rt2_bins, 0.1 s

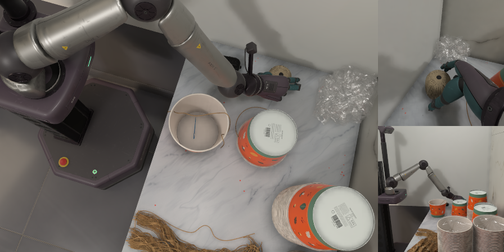R 698 254 49, 16 53 -83, 98 -1 18, 96, tips 15 -12 123, 24 106 124, 6 106 125, -10 40 66, -22 39 60. Camera 536 -207 1018, -7 23 -97, 96 29 0

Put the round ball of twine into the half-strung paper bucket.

0 128 128 128 128 128 128 0 128 128 128 128 128 128 128 128 128 128 128 128 128 128 128
